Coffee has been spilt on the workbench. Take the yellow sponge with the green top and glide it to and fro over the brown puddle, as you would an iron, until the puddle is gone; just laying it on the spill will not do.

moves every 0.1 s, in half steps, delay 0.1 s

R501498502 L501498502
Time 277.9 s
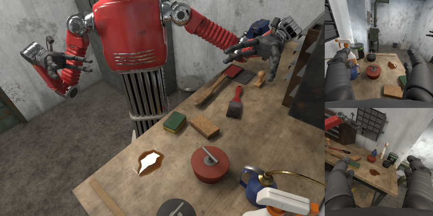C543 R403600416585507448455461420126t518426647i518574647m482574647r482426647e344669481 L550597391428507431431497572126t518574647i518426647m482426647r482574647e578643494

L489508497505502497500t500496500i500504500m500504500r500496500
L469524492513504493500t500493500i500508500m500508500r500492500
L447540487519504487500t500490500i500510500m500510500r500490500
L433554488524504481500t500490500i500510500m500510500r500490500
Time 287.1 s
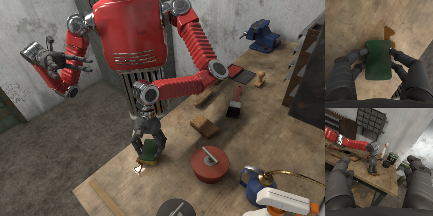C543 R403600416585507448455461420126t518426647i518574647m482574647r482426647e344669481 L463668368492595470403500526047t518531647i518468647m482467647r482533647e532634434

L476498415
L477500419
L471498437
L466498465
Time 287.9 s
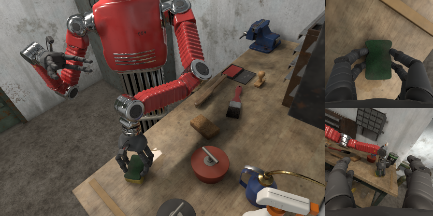C543 R403600415585507448455461420126t518426647i518574647m482574647r482426647e343669481 L453668353492595470403500526047t518531647i518468647m482467647r482533647e514627426

L525500587
L526500586
L520500567e540526525
L515500548
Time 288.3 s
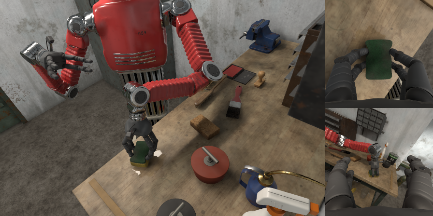C543 R403600416585507448455461420126t518426647i518574647m482574647r482426647e343669481 L457668369492595469403500526047t518531647i518468647m482467647r482533647e526633431

L509500527
L505500513
hold
hold
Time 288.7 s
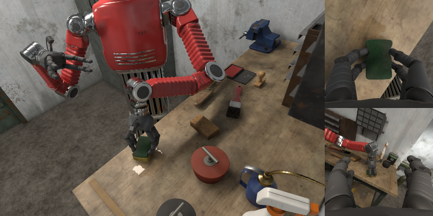C543 R403600416585507448455461420126t518426647i518574647m482574647r482426647e344669481 L458668373492595470403500526047t518531647i518468647m482467647r482533647e529636433

L504480507
L509460512
L527444524500508500500
L544442542500516500500e558474508
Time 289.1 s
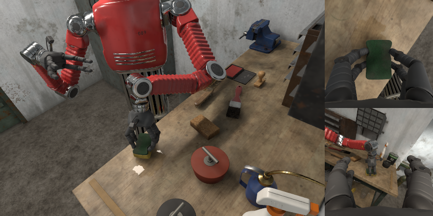C543 R403600415585507448455461420126t518426647i518574647m482574647r482426647e344669481 L460663375492595470404500527047t518531647i518468647m482467647r482533647e530634433

L560458557500520500500e584472522
L569476567500520500500
L572492570502520499500
L572498572502522499500
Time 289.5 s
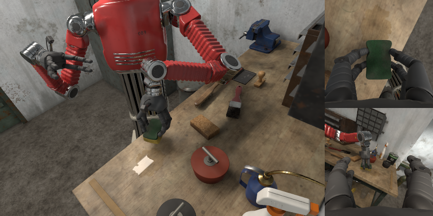C543 R403600415585507448455461420126t518426647i518574647m482574647r482426647e344669481 L472656387488595471408500540047t518531647i518468647m482467647r482533647e545630437

L571506568502522499500
L569516567500520500500
L555532554500516500500
L537544538502512499500
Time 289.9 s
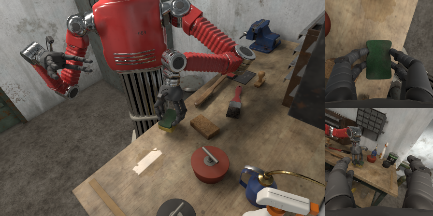C543 R403600416585507448455461420126t518426647i518574647m482574647r482426647e344669481 L486659401484595473415500553047t518531647i518468647m482467647r482533647e563629450

L520542520
L508532508
L501516504
L501504502500500500500
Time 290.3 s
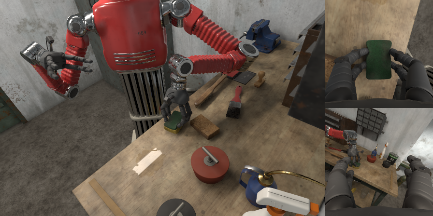C543 R403600416585507448455461420126t518426647i518574647m482574647r482426647e344669481 L490667404483595475417500556047t518531647i518468647m482467647r482533647e569631458

hold
hold
Lt500499500i500502500m500504500r500497500
Lt500505500i500497500m500498500r500502500
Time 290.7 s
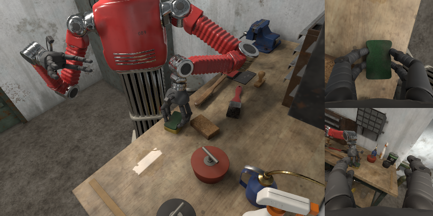C543 R403600416585507448455461420126t518426647i518574647m482574647r482426647e344669481 L490667404483595475417500556047t518531647i518468647m482467647r482533647e569631459

Lt500511500i500490500m500492500r500508500
Lt500512499i500489499m500490499r500510499
Lt500509499i500490499m500491499r500508498
Lt500504500i500495500m500495500r500505499
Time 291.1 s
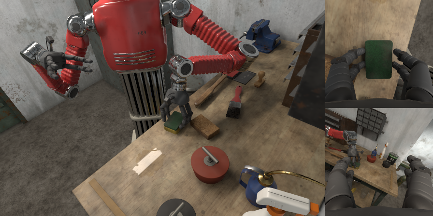C543 R403600416585507448455461420126t518426647i518574647m482574647r482426647e344669481 L490667404483595475417500556067t518542647i518459647m482458647r482542647e569631459

Lm500499500r500502500
hold
L501490504t500503500i500497500m500497500r500503500
L504474507t500507500i500494500m500493500r500506500
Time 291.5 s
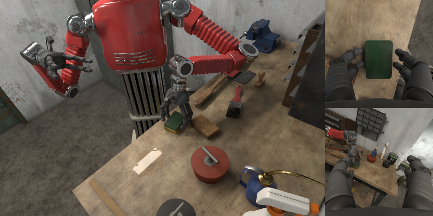C543 R403600416585507448455461420126t518426647i518574647m482574647r482426647e344669481 L490667404483595475417500556074t518545647i518455647m482456647r482545647e569631459

L509454510498500501500t500507500i500493500m500493500r500507500
L510438514m500495500
L510424514493500504500
L508412514488500509500
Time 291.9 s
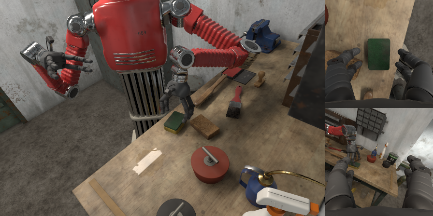C543 R403600416585507448455461420126t518426647i518574647m482574647r482426647e344669481 L491657407482595473417500556087t518552647i518448647m482449647r482551647e571628458

L507412511486500510500
L503416505486502510500
L501432502490502509500
L501448502491500506500
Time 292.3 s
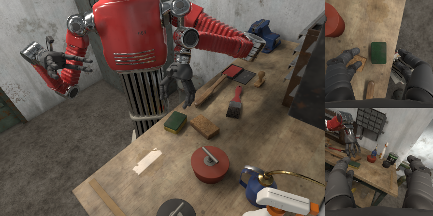C543 R403600416585507448455461420126t518426647i518574647m482574647r482426647e344669481 L492640408475590464418500557088t518552647i518448647m482448647r482552647e574621460

L501468502495500503500
L501484502
L500494500
hold
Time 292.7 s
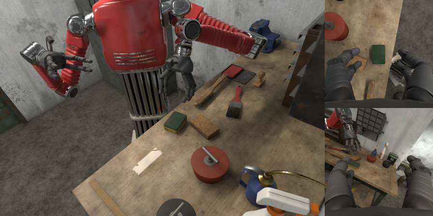C543 R403600416585507448455461420126t518426647i518574647m482574647r482426647e344669481 L492634408473588462418500557088t518552647i518448647m482448647r482552647e575618460

hold
hold
hold
hold
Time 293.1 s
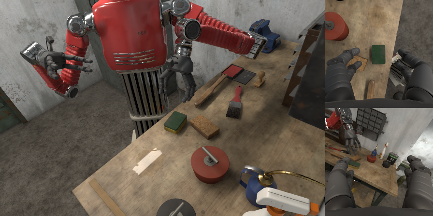C543 R403600416585507448455461420126t518426647i518574647m482574647r482426647e344669481 L492634408473588462418500557088t518552647i518448647m482448647r482552647e575618460

hold
hold
hold
hold
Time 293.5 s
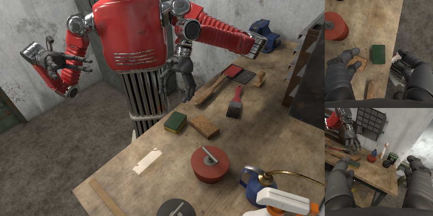C543 R403600416585507448455461420126t518426647i518574647m482574647r482426647e344669481 L492634408473588462418500557088t518552647i518448647m482448647r482552647e575619460

hold
hold
hold
hold
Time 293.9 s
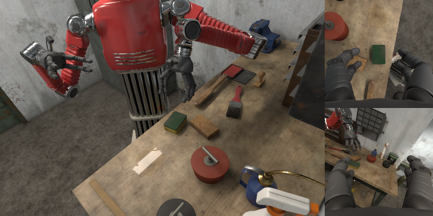C543 R403600416585507448455461420126t518426647i518574647m482574647r482426647e344669481 L492634408473588462418500557088t518552647i518448647m482448647r482552647e575619460

hold
hold
hold
hold
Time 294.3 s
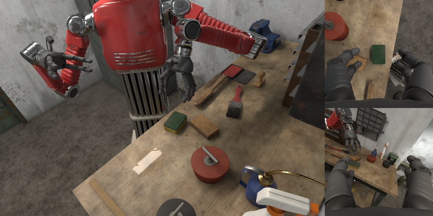C543 R403600416585507448455461420126t518426647i518574647m482574647r482426647e344669481 L492634408473588462418500557088t518552647i518448647m482448647r482552647e575619460

done
